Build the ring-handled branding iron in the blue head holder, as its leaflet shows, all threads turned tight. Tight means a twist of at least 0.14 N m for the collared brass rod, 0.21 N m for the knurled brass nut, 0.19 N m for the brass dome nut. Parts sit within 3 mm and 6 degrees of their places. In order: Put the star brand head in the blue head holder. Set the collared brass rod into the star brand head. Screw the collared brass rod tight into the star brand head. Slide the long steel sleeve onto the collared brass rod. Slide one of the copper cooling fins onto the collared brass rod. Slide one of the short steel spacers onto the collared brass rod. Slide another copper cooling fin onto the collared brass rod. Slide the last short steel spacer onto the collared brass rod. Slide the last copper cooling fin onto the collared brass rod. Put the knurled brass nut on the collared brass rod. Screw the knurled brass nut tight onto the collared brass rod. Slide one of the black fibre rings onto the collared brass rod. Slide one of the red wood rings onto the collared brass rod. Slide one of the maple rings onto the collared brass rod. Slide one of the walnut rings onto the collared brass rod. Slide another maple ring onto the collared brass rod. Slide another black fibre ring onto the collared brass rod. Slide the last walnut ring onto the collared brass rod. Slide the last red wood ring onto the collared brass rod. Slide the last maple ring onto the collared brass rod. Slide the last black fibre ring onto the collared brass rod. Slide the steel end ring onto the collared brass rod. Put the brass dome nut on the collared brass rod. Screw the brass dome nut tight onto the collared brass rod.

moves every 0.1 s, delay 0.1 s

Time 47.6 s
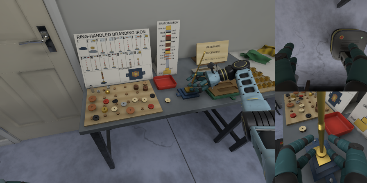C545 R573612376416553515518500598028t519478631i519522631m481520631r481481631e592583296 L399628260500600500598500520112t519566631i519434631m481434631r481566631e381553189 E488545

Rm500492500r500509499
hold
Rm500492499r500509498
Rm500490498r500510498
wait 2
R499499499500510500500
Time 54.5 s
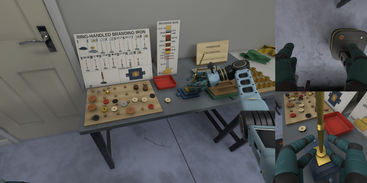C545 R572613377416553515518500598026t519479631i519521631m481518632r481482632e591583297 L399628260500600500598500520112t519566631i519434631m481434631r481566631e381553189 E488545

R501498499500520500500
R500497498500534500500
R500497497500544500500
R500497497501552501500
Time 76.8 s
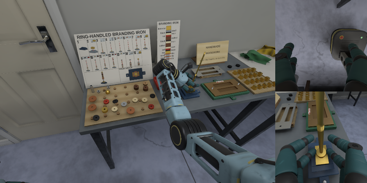C545 R576613376584553508509500400028t519478631i519522631m481519632r481481633e541596297 L399628260500600500598500520112t519566631i519434631m481434631r481566631e381553188 E488545

R501497497500456501500m500506499r500493499
R501497496500443500500m500504499r500496499
R502497496501434500500m500502499r500498499e540546434
R503497496502430499500r500500499e557535440
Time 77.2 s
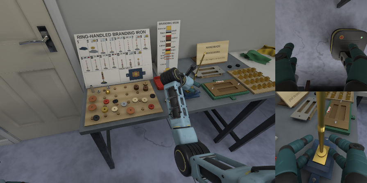C545 R575613377568555549558500419033t519476631i519525631m481525632r481474632e545610283 L399628260500600500598500520112t519566631i519434631m481434631r481566631e381553189 E488545

R503497497502429499500m500499500r500501499e574520450
R502497498502428499500m500499500
R502496498502427500500
R502496498502427501500
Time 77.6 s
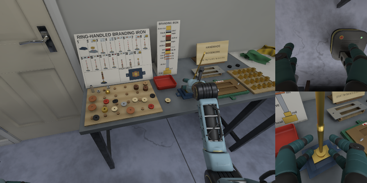C545 R574613378511555583599499487033t519476631i519525631m481525631r481475631e566618266 L399628261500600500598500520112t519566631i519434631m481434631r481566631e381553189 E488545

R504495498502427502500
R505494500501428503500e553455540
R505494501502432503500e530451559
R504495502502436504500e509445573
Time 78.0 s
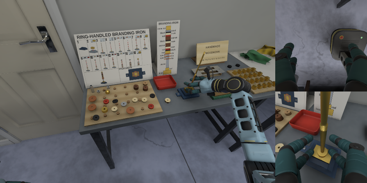C545 R572613377446556563576500565033t519476631i519525631m481525631r481475631e592608268 L399628261500600500598500520112t519566631i519434631m481434631r481566631e381553189 E488545

R503496500502446503500
R503497499501457502500
R501497498501473501500
R501498497
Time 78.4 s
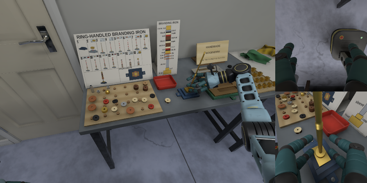C545 R572614377419553525529500596033t519476631i519525631m481525631r481475631e593590291 L399628260500600500598500520112t519566631i519434631m481434631r481566631e381553188 E488545

hold
hold
hold
R500499500
hold
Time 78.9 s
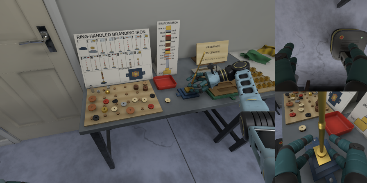C545 R573613376416553515518500598033t519476631i519525631m481525631r481475631e591584297 L399628260500600500598500520112t519566631i519434631m481434631r481566631e381553189 E488545

hold
Rt500503500i500496500m500493501r500506501
Rm500492500r500508500
Rm500491500r500508500
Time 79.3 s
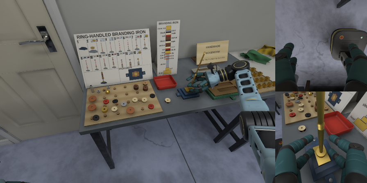C545 R573613377416553515518500598030t519477631i519523631m481522632r481478631e591584297 L399628260500600500598500520112t519566631i519434631m481434631r481566631e381553189 E488545

Rm500490498r500509499
Rm500489498r500509499
Rr500509499
Rm500490497r500510498
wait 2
R500499499500509500500
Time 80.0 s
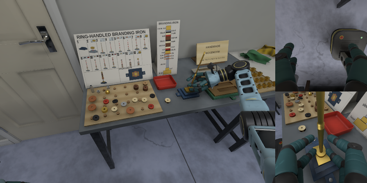C545 R573613377417553515518500598026t519479631i519521631m481518633r481482633e591583297 L399628260500600500598500520112t519566631i519434631m481434631r481566631e381553189 E488545

R500498499500520500500
R500498497499534500500
R500497496500545500500
R499498496500552501500
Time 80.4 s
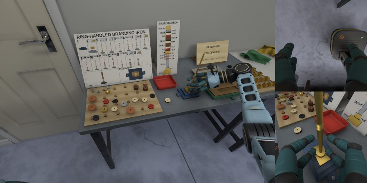C545 R573613377420554526531500595026t519479631i519521631m481517632r481481633e595592288 L399628260500600500598500520112t519566631i519434631m481434631r481566631e381553189 E488545

R499498496501555501500e496540437
R498498496501555501500e484535449
R498498497502556501500e470533464
R498497497502556501500
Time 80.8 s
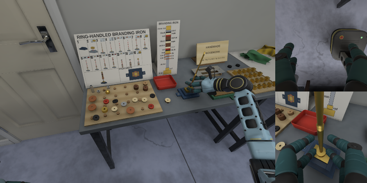C545 R573613377454555570584500555026t519479631i519521631m481518632r481482633e595606267 L399628261500600500598500520112t519566631i519434631m481434631r481566631e381553189 E488545

R498497498502556501500
R498497499502557500500
R498497499502558500500
R498496499501558500500
